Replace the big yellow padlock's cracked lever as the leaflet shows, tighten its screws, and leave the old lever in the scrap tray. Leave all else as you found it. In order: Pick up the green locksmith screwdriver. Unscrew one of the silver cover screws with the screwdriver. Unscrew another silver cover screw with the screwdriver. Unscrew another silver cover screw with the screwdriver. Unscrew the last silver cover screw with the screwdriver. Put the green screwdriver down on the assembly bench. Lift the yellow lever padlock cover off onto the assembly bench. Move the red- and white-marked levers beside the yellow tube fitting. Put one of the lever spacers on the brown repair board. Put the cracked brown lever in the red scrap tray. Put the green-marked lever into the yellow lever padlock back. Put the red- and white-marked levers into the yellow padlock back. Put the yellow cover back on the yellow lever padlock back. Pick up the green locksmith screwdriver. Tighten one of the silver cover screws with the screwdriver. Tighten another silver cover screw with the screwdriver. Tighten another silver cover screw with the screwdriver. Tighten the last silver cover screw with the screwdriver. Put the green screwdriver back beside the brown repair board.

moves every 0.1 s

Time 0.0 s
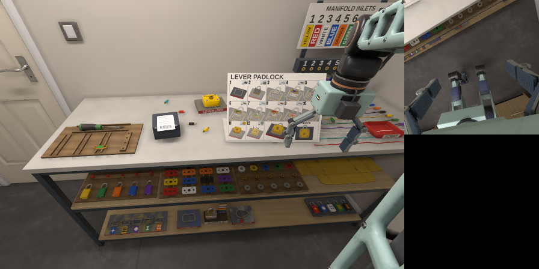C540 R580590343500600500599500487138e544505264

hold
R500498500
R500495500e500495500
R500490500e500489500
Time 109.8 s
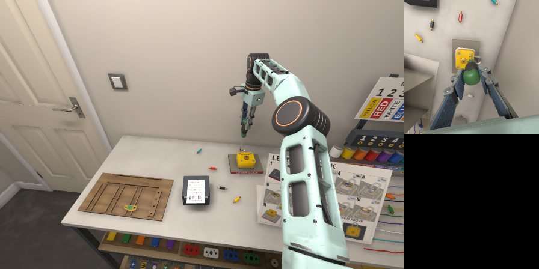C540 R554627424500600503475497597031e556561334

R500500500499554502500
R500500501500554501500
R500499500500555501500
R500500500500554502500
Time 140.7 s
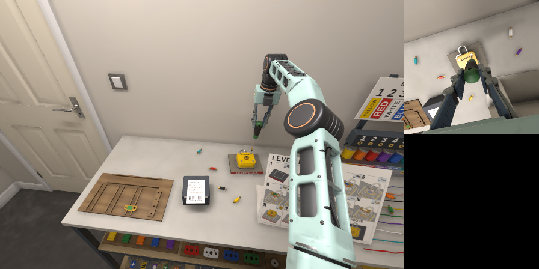C540 R569627423501600505597501476031e563562332

R500500500500555503500
R500499500500555503500
R500499500500554503500
R500499500500555503500
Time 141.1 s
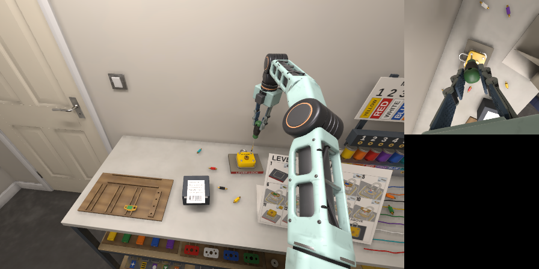C540 R569627423500600505557504418031e562561332

R500500500500556502500
R500500500500556502500
R500500500501554503500
R500500500501551503500e501496499
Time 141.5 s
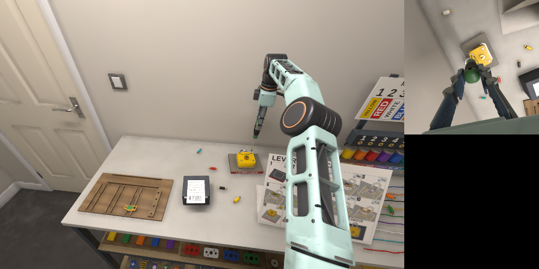C540 R569627423500600505467505406031e560560332

R500499500500533501500
hold
hold
R501499499500500500500
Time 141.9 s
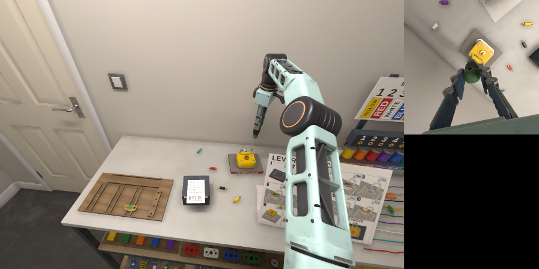C540 R569627423501600505441505419031e560560332

R501500499500502501500
R500504499500508501500
R500509499500513501500
R499510499500509500500
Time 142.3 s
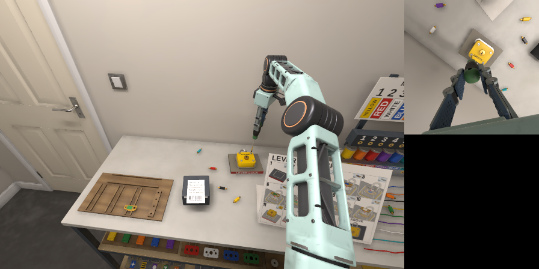C540 R569629423500600505433504426031e561559332

R500508500500500500500
R500504501500480499500
R500501500500460498500
R499500499500451498500
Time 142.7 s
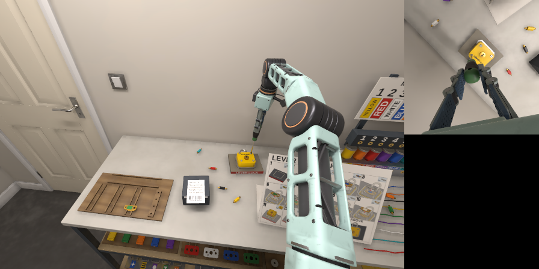C540 R569631423501600505456505410031e561560332

R500500499500450498500
R500500500499451498500
R500500500499451498500e506508501
R499500499499450498500
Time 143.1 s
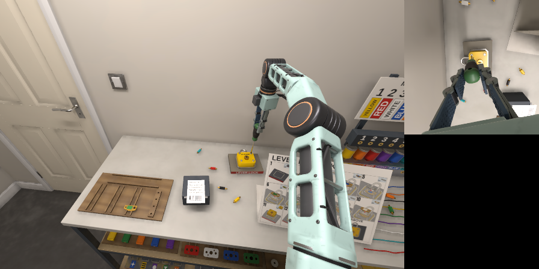C540 R569631423501600505529504404031e563561332

R500500499499450499500
R500500499499450499500
R500500499499450498500
R499500499499451498500
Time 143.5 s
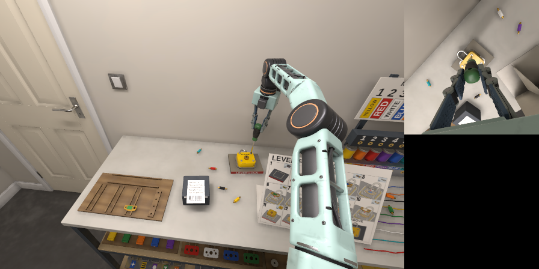C540 R569631423501600505587502451031e564562332

R499500499499451498500
R499500499499450498500
R500500498499450498500
R500500498499450498500
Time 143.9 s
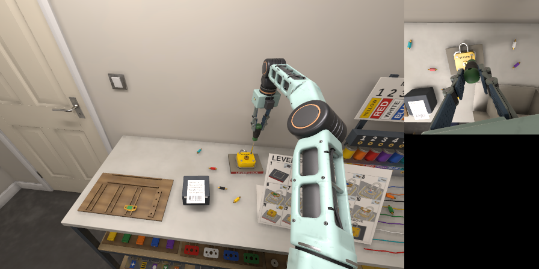C540 R569631423501600505597498524031e565563332

R500500498499450498500e504505500
R500500499499451498500
R500500499499451498500
R500501499499450497500
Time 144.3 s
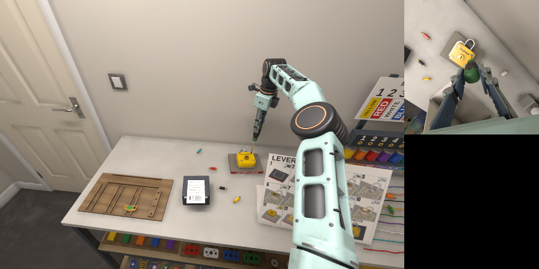C540 R569631423500600505555496584031e567564331

R500501499499454497500
R500501499499472498500
R501501499499490500500
hold
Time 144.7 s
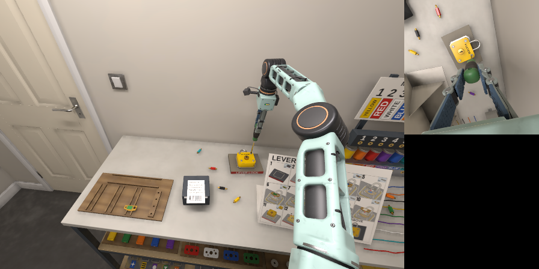C540 R569631423501600505513495599031e567564331

R500500499
hold
R499501499
R500502499
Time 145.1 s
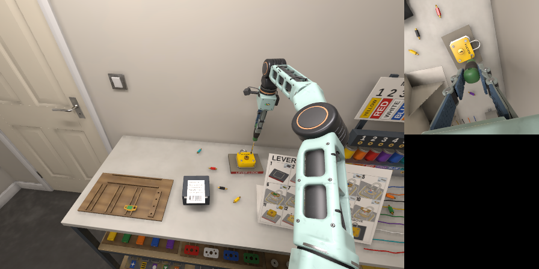C540 R569631423501600505513495599031e567564332

R500503499
hold
hold
R499503494503500499500e519485485
R497503486507500497500
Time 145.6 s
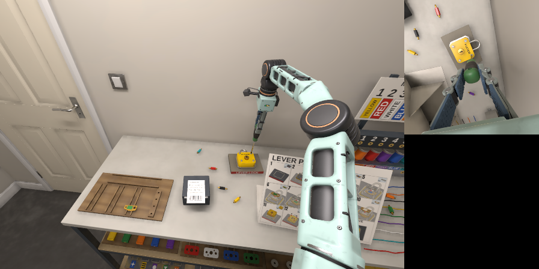C540 R568631421502600509513490599031e570561329

R497503482510500497500
R496504480510500497500
R496504480509500498500
R497503487504500499500
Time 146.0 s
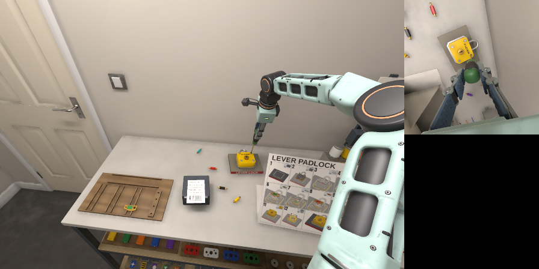C540 R566632413506596527512472595031e581543313

R499501496499500500510
R499502499497500500507
hold
R500500500
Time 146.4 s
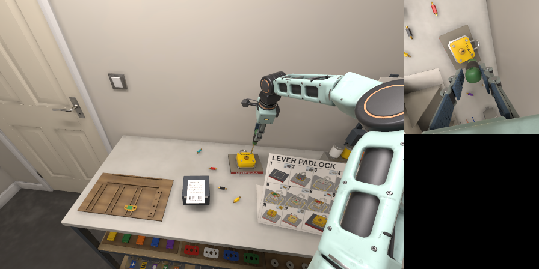C540 R566633413506597525512474596038e581543312

R500501501
R500505501
R500507502
R500505502
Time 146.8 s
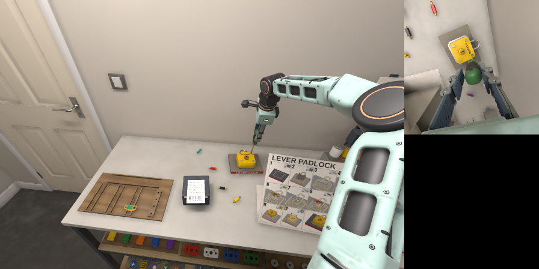C540 R566635413506597525512474596038e581544313

hold
hold
R500500500500500500462
hold
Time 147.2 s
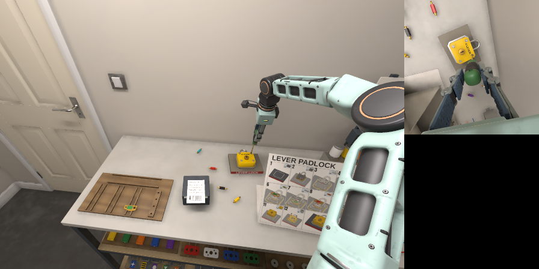C540 R566635414506597525512474596032e581544313

hold
hold
hold
hold
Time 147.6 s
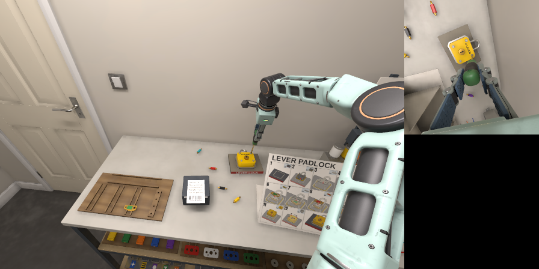C540 R566635414506597525512475596031e581544313

R501500503499500500500
R503498512493500501500
R505497519489500502500
R505499519489500502500
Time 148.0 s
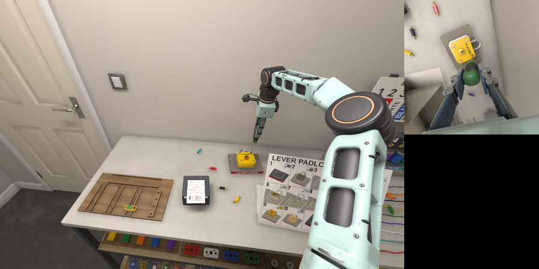C540 R568634419503599512512488598031e577553321

R504500517491500502500
R503501512494500501500
R501502505498500500500
hold
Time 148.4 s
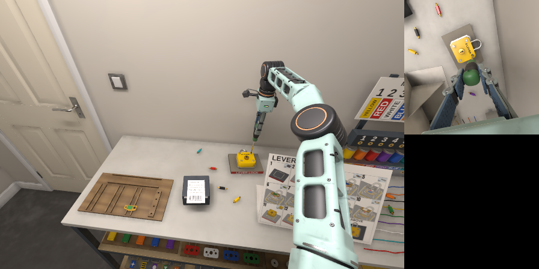C540 R569633423501600504513496599031e567565332

R501502501
hold
hold
R501502501500492500500
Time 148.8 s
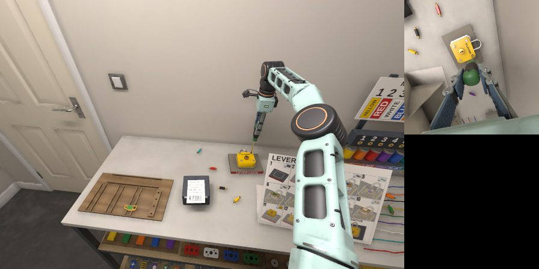C540 R569633423501600504513496599031e567565332

R501502501500483499500
R500502501500474499500
R500502501500467499500
R500502501500464499500
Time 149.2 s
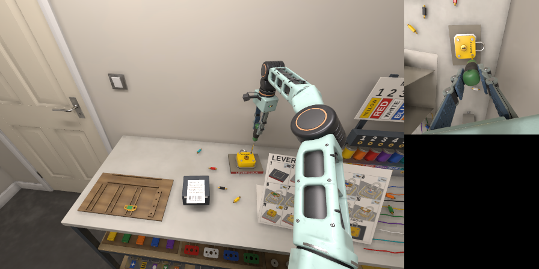C540 R569633423501600504470497595031e567566332

R500502500501466499500
R500500500
R500497501500500501500
R499488501500506501500
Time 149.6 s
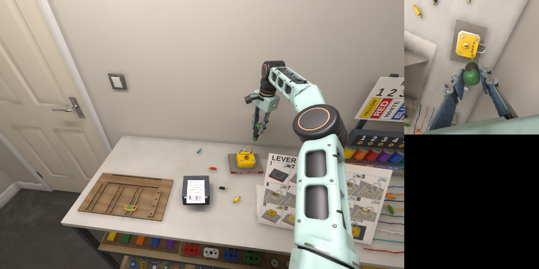C540 R569633423501600504453497588031e568565331

R499481500500507500500
R501485500500525501500e495499501
R500495501500544502500e498501501
R500500500500553502500e499499500
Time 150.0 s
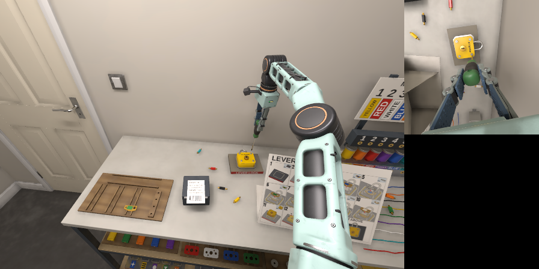C540 R569628423501600504497496600031e566565332

R500500500500555503500
R500500500501555503500
R500500500500555503500
R501499499500555503500
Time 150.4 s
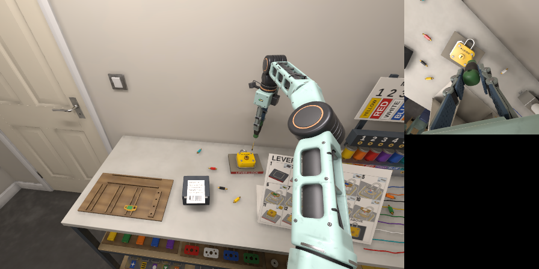C540 R569628423501600504572497569031e565564332

R500499500500555503500
R500499500500555502500
R500500500500555502500
R500500500500555503500e500500499
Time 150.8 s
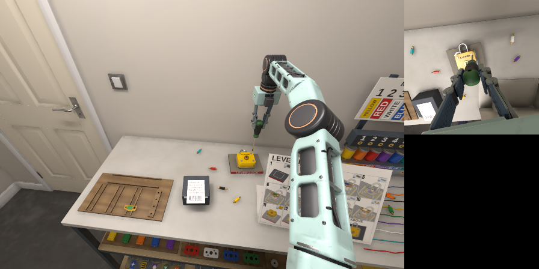C540 R569628423501600504600499503031e563562332

R500500500501555503500
R501500500500555503500
R500499500500555503500
R499500500500556503500
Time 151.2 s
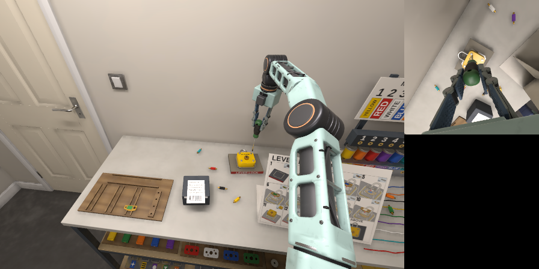C540 R569628423500600504561503421031e563562332

R500500500501555503500
R500499500501555502500
R500499499500556503500e500499501
R499500500500555503500
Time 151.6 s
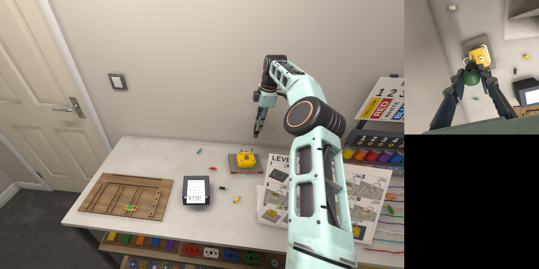C540 R569628423501600505493505400031e562560332

R501500500500555503500
R500499500500555503500
R500499500501551502500
R500500500500531501500
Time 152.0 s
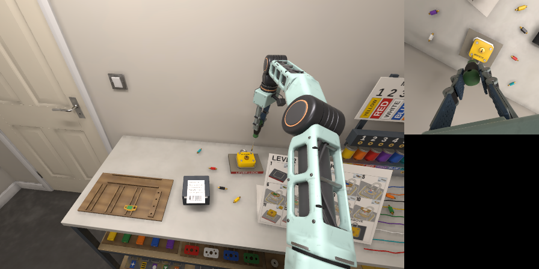C540 R569628423501600505423504437031e561559331

R499500500500511501500
R499501500500502500500
hold
hold
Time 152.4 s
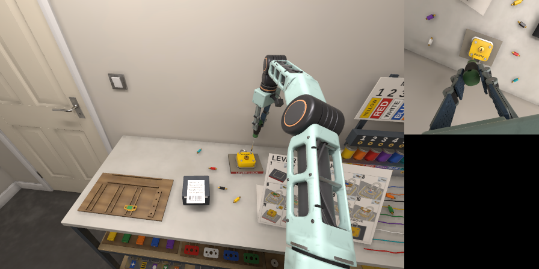C540 R569628423501600505417504445031e560558332

R502508501500506501500
R503516502500512501500
R502516502
R500509501
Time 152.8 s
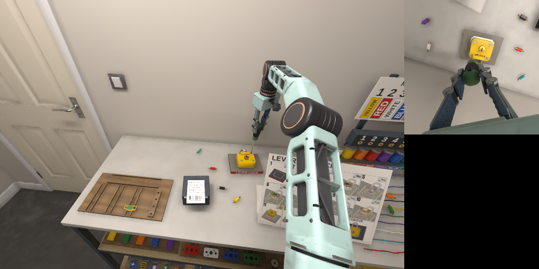C540 R569633423501600505411503454031e560560332

R498503499500493499500
R497502498500483499500
R498502499499468499500
R499502499499455499500
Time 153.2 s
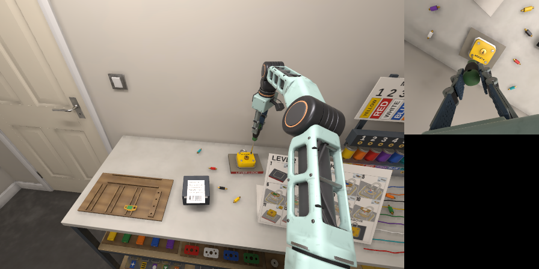C540 R569633423502600506433506426031e561559332

R499502499499450498500e507506502
R499502499499449498500
R500502499498449499500
R501502499498449498500
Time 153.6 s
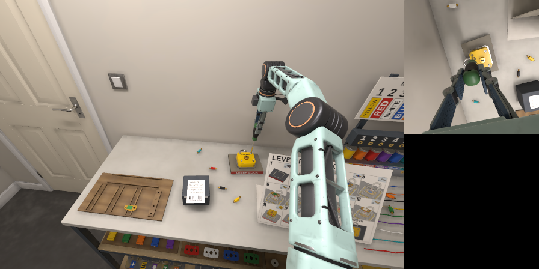C540 R569633423501600506503506400031e563560331

R500502498498449498500
R501502498499448498500
R501502498498449498500
R501502499498449497500
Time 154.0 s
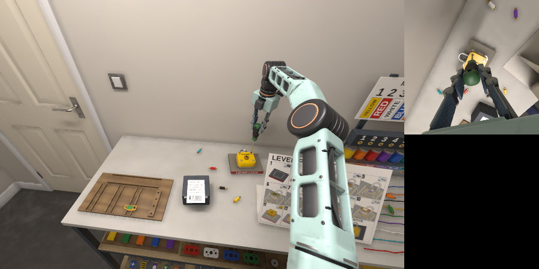C540 R569633423500600506572504431031e564562332

R500502499499449496500e504506502
R501502499499449497500
R502502499499449497500
R502502499499450497500
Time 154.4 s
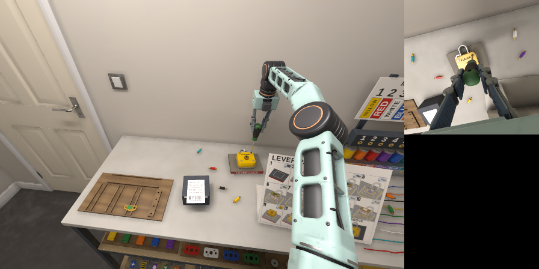C540 R568633423500600505600500501031e566563332

R501502500499449496500
R501502500499448496500
R501502500500449497500
R502502500500449497500
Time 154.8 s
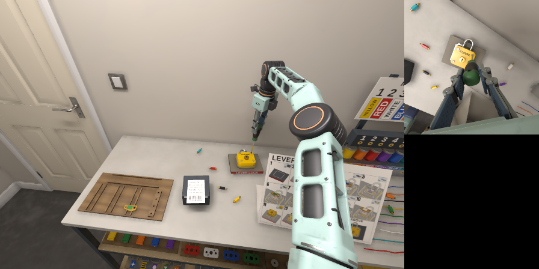C540 R568633423501600504578497563031e566564332

R502502501500448497500e505505500
R501502501500449497500
R501502501500449497500
R501502501500449497500
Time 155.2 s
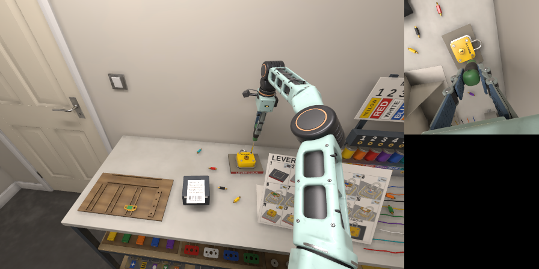C540 R569633423501600504501496600031e567566332

R500502501500449498500
R500502501500448498500
R500502501500448498500
R500502501500454498500
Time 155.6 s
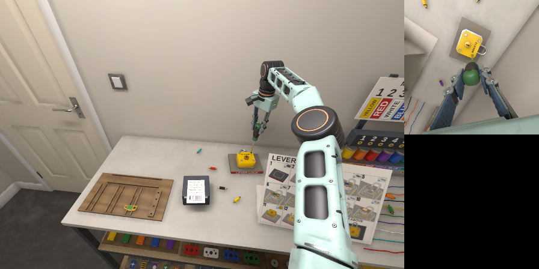C540 R569633423502600504432498573031e567567332

R500501500501475500500
R500498500501497501500e506500499
R499489501500505501500
R499481501500508501500
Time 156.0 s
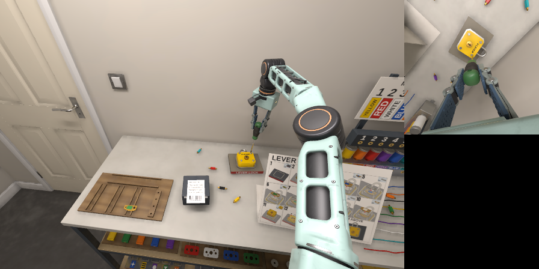C540 R568630423501600505426498567031e568566332

R500484500501525502500
R501494500501545502500
R501500500500554503500
R499500500500554503500
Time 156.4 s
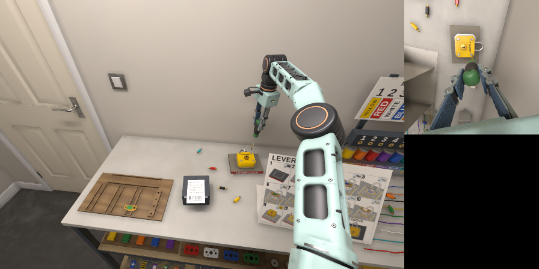C540 R569628423501600505472495596031e566564332

R500499500500555503500
R500500500500554503500e498502502
R500500500500555503500
R501500499500556503500
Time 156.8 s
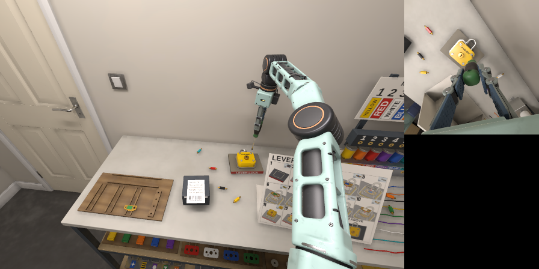C540 R569628423501600505561496579031e565564332

R500499499500556503500
R500500500500555503500
R500500501500555503500
R500499500500555503500e500499500
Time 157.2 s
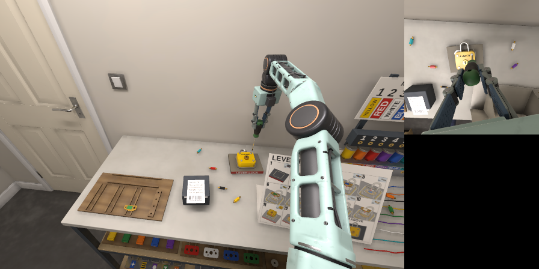C540 R569628423500600504600499507031e564563332

R500499500500556502500
R500500500500555503500
R499500500501555503500
R500500499500554503500
